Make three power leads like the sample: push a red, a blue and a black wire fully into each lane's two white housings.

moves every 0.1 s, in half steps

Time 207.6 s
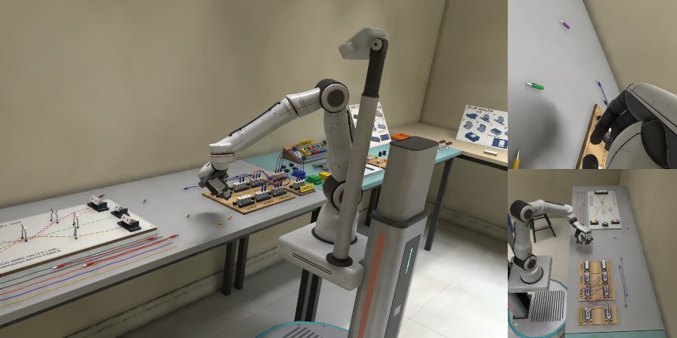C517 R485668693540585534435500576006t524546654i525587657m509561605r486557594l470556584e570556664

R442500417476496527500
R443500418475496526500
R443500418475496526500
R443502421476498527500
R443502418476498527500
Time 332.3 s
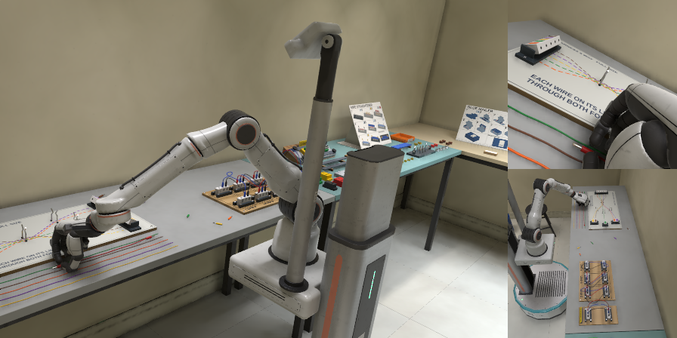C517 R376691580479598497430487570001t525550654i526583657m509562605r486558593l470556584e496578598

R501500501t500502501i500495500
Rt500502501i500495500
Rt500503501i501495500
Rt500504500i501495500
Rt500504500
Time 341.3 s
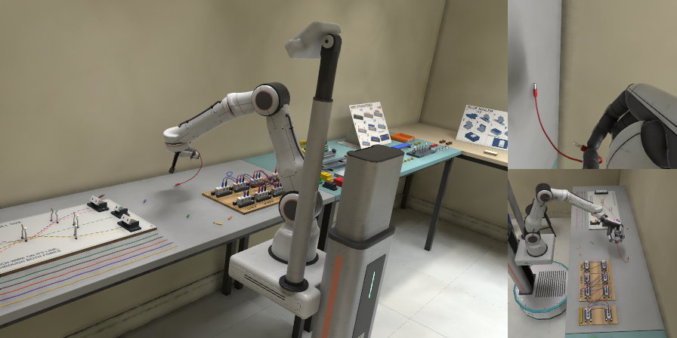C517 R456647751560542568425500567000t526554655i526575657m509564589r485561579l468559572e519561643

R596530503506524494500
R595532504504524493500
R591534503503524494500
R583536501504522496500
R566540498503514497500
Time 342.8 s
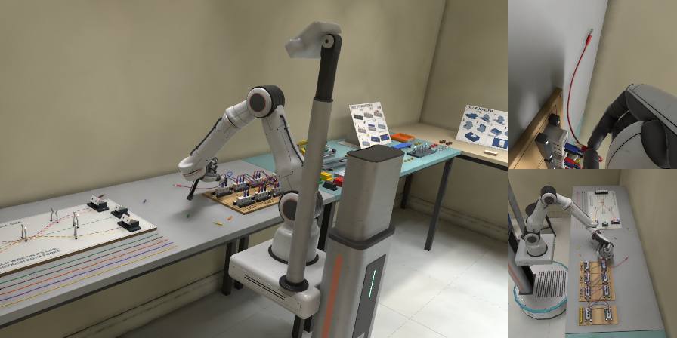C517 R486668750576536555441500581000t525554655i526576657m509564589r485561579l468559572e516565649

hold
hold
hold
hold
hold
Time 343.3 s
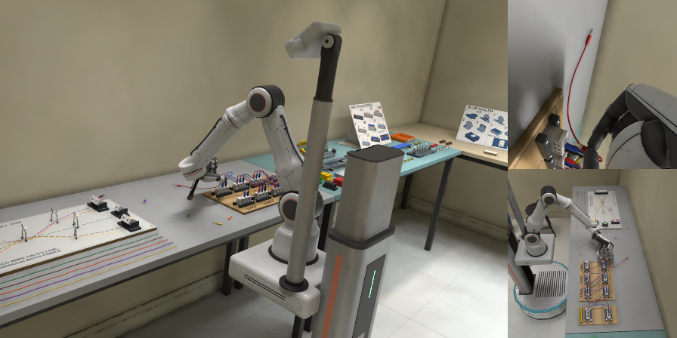C517 R486668750576536555441500581000t525554655i526576657m509564589r485561579l468559572e516565649

hold
hold
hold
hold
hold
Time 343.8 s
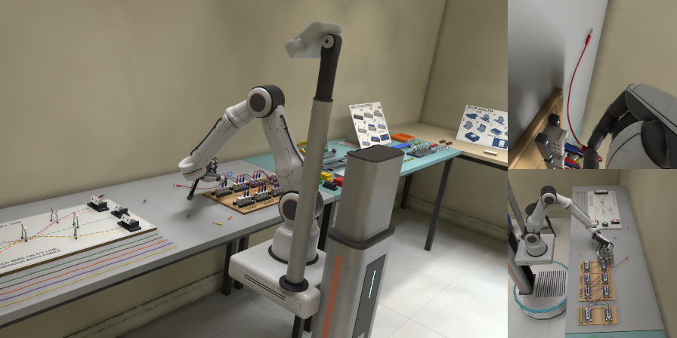C517 R486668750576536555441500581000t525554655i526576657m509564589r485561579l468559572e516565649

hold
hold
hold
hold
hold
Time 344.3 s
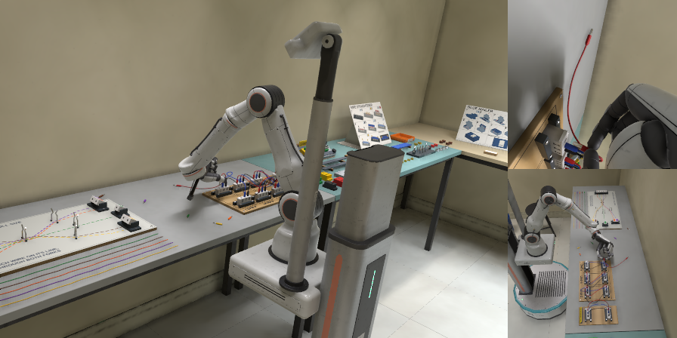C517 R486668750576536555441500581000t525554655i526576657m509564589r485561579l468559572e516565649

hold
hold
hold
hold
R503506497
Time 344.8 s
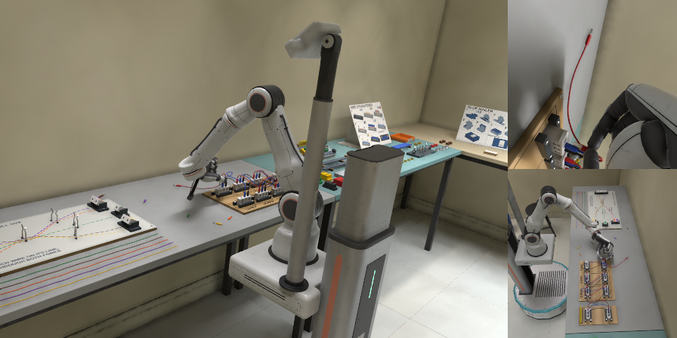C517 R486668750576536555441500581000t525554655i526576657m509564589r485561579l468559572e516565649

R504514496
R504514496
R503508497
R501506499
R500504500
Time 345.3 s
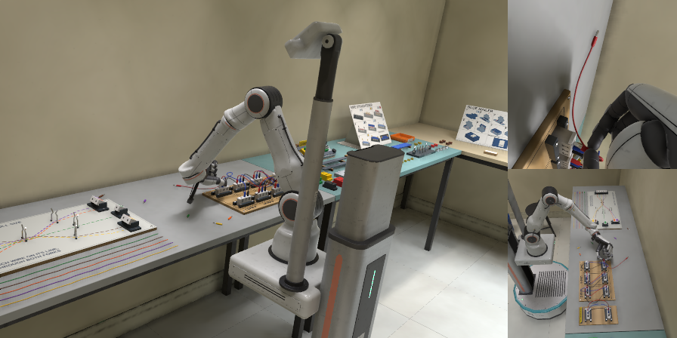C517 R486672749576536555441500581000t525554655i526576657m509564589r485561579l468559572e514566650

R501502501
R503500500
hold
hold
hold
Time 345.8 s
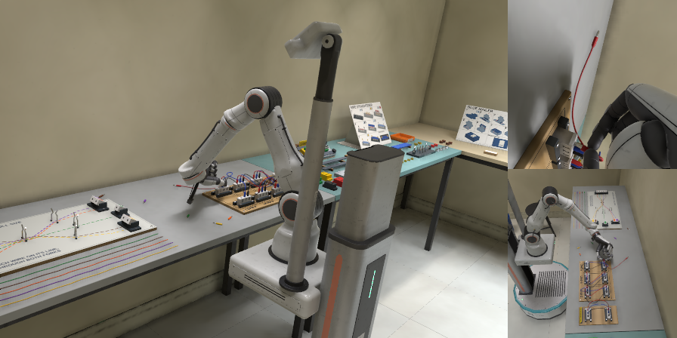C517 R486672749576536555441500581000t525554655i526576657m509564589r485561579l468559572e514566651

hold
hold
hold
hold
R501500499
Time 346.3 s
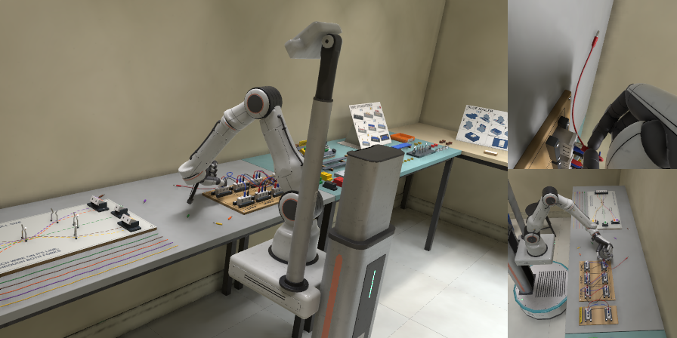C517 R486672749576536555441500581000t525554655i526576657m509564589r485561579l468559572e514566651

R500502497t501510495i502491496m500500501l501500501
R496506496t501512494i502489495
R497510494t501514493i502488494
R500514494t502516491i503486492
Rt503518490i504484490
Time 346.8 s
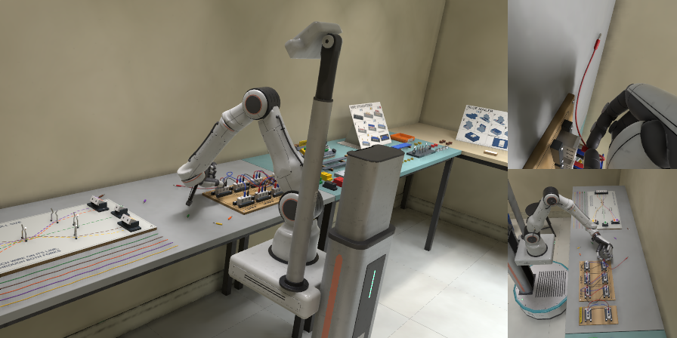C517 R485674749576536555441500581000t524556655i532577659m509564590r485561580l469559572e513567651

R503506497t503520488i502480487m500500499
R504506496t505521487i499477483
R504504499t506523485i505475483
R506508497i505476483
R506514497
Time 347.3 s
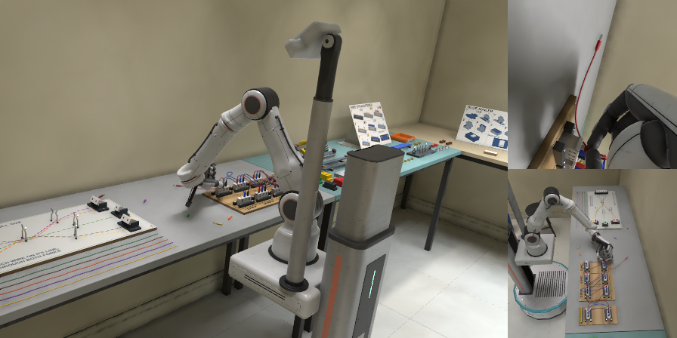C517 R485675748575536555441499581000t522556655i526577658m509564589r485561580l469559572e512567651

R506516497
R507518496
Rt506523487i505475483
hold
hold
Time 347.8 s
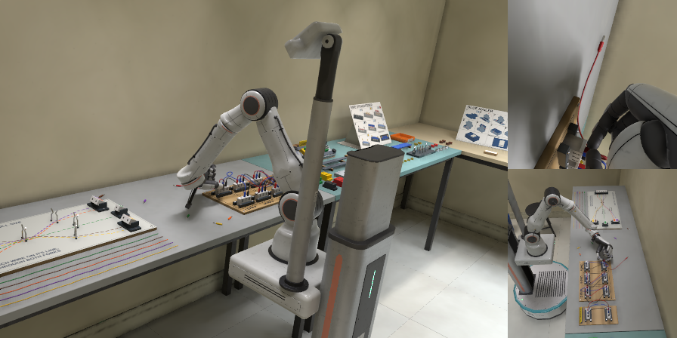C517 R485676748575536555441499581000t522556655i526577658m509564589r485561580l469559572e511568652

hold
R507504499
R506500500
R506498500
R504494501
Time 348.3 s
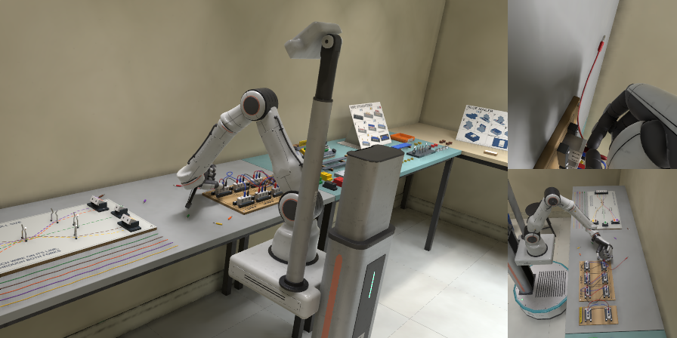C517 R485676748576536555441500581000t522556655i527577658m509564589r485561580l469559572e511568652

hold
hold
R501498499
hold
hold
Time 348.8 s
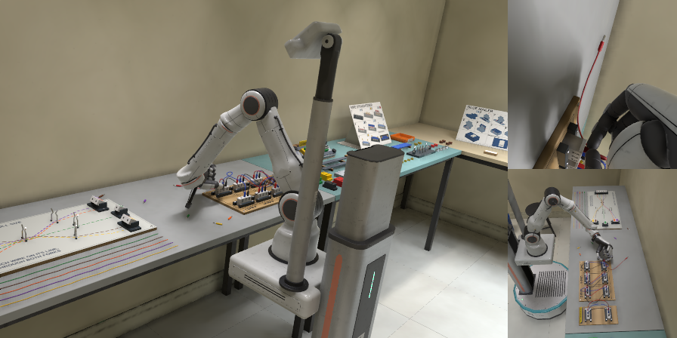C517 R485676748576536555441500581000t523556655i527577658m509564589r485561580l469559572e511568652

R503498500
R501498499500500500500
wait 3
Rt504522486i504477484
Rt502511494i502488493
R503496500t500499500i500499500r501500500l499500500
Ri500501500
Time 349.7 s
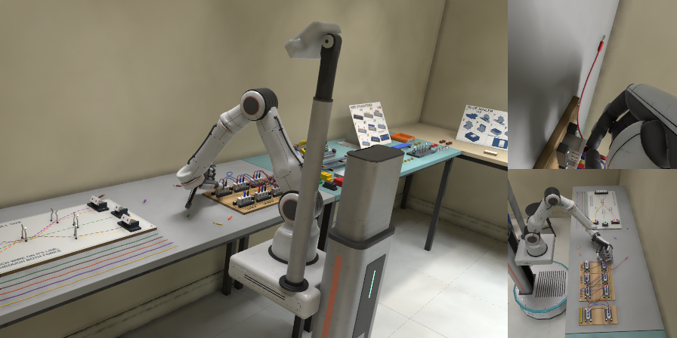C517 R484676748576535555441500581000t523555655i527577658m509564589r485561580l468559572e511568652

R503496500t500498500i500502500
Rt500498500i500503500
Rt500496500i500504500r499500500l501500500
Rt500492500i498509499m500498507r499498505l502498505
Rt501494500m500497510l501499505
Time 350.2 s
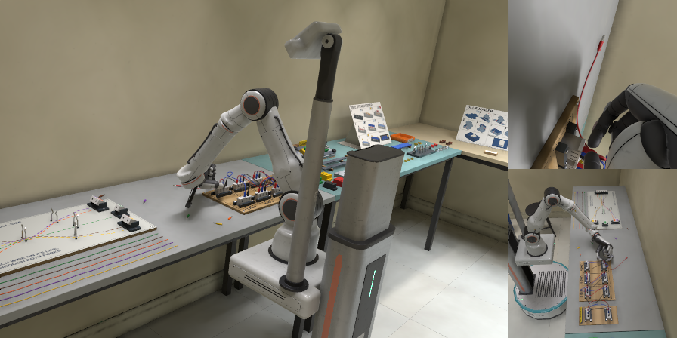C517 R485676748576536555441500581001t523550655i527582658m509563590r486561581l468559573e511568652

Rm499499512r500497509l501498505
Rt501499499i499501499m499500509r500499506l502497505
Rm500501506r500501505l502497505
Rr500500503
R500498497i500499500m500500502r500500503l500500503
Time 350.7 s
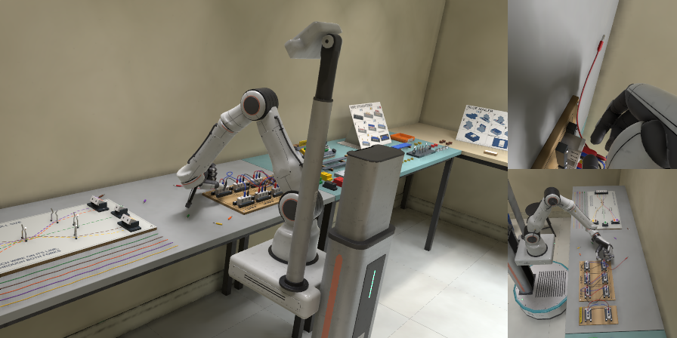C517 R485676748576536555441500581007t524546654i525587657m509562604r486559590l470555582e511568652

R497496494
R491492492r500499502l500501502
R486486489
R480474483m500501501r500499501
R475462480499502501500
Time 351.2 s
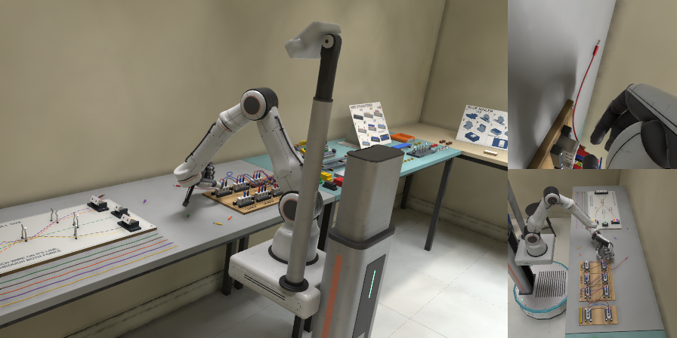C517 R481673746576536555441500581007t524546654i525587657m509561605r486557593l469555584e511567650

R472462486496504507500
R470472496493506513500
R470486510487510518500
R473496521484516524500
R476502527483518528500
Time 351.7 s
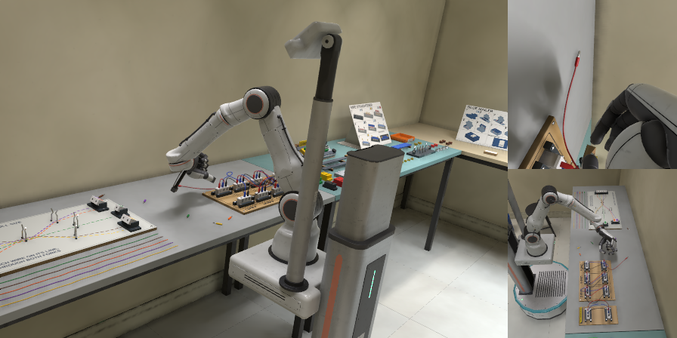C517 R473668746574550545448500586007t524546654i525587657m509562605r486557594l469556584e513566649

R475504528483516531500
R475504528485516533500
R475502528485516533500
R476500527487516533500
R477498528489516534500
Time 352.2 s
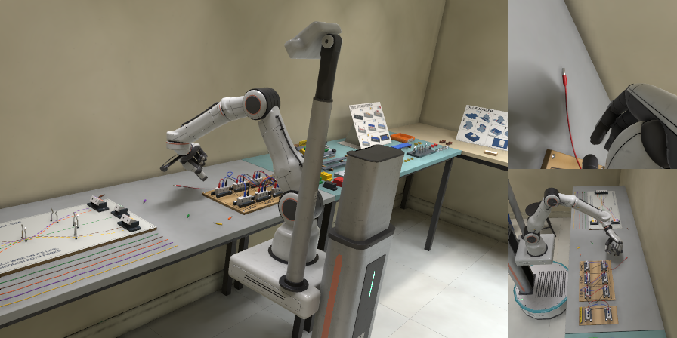C517 R465671752562575525463500593007t524546654i525587657m509562605r486557594l469556584e513568654

R477500528492514534500
R477500528492516534500
R479500527492516534500
R477500528490516535500
R479502527492516534500
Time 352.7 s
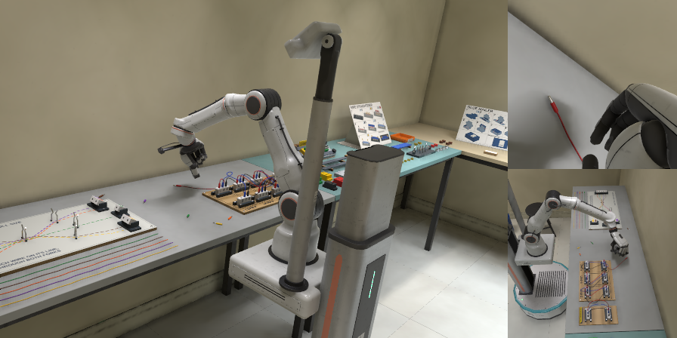C517 R457672759538592509478500597007t524546654i525587657m509562605r486557594l469556584e514569659

R479504527493516535500
R480504525494516534500
R482506524496518535500
R483512520497518537500
R487520518499516535500
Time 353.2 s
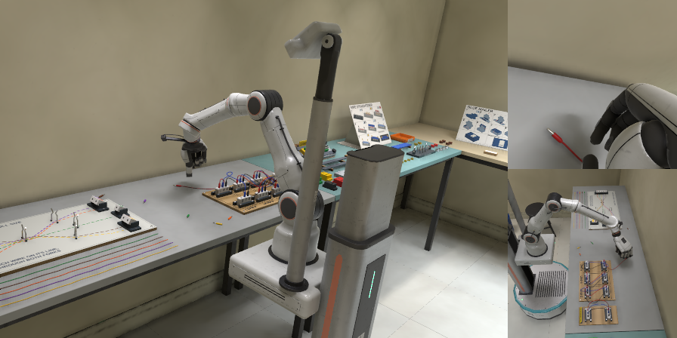C517 R449675766508600500494500600007t524546654i525587657m509562605r486557594l469556584e516570663

R492526514500516534500
R494530511500516531500
R493526507501512524500
R494520506501506516500
R497512503500502508500
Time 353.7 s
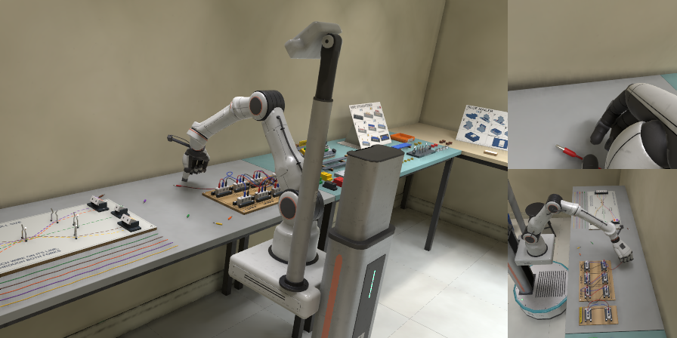C517 R445682769484599501505500600007t524546654i525587657m509562605r486557594l469556584e518571666

hold
hold
R501498499
R494508500
R489520500503498500500
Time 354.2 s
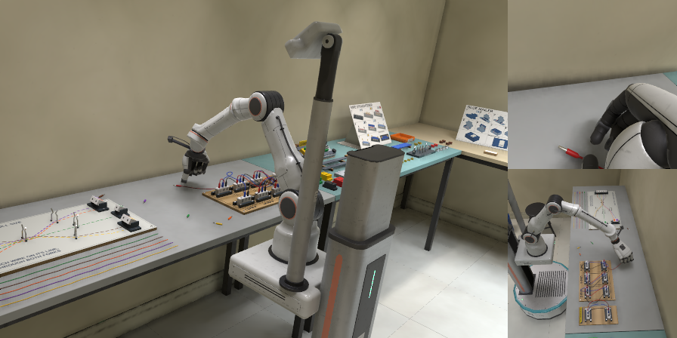C517 R444684770483598500505500600007t524546654i525587657m509562605r486557594l469556584e518572666

R483532500503496500500
R482534499
R487528499500498500500
R494516500
hold
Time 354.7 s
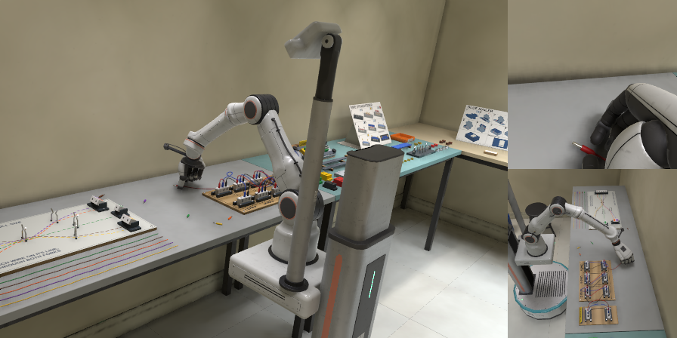C517 R441691770483599501503500600007t524546654i525586656m509562605r486557594l469556584e514575669

hold
Rt500502500i500497500
Rt500505500i500495500
hold
Ri500495500
Rt500502500i500495500
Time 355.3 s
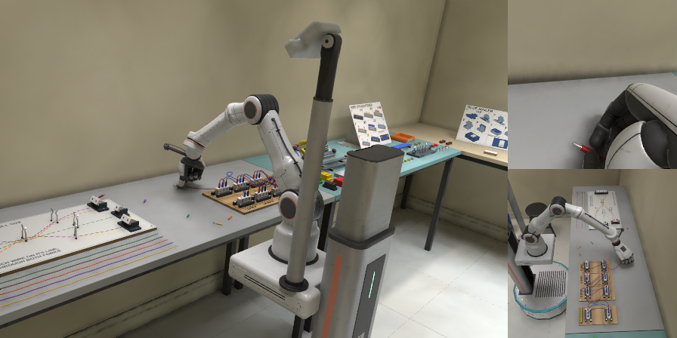C517 R441691770483598501503500600000t524551654i526581656m509562605r486557594l469556584e514575669

Rt500502500
Rt500503500i500495500
Rt500503500i500495500
Rt500504500
Rt500501499i500498498
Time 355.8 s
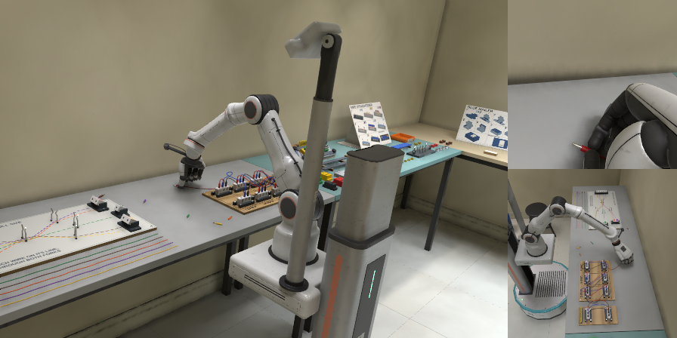C517 R441691770483598501503500600000t524554655i526577657m509562605r486557594l469556584e514575669

Rt501502499i501498498m500500497r500500498l501500498
Rt501504499i501496498m500500496r500500496l501501497
Rt501504499m500500496l501501497
Rm500500497r500501497l500501498
R500500500
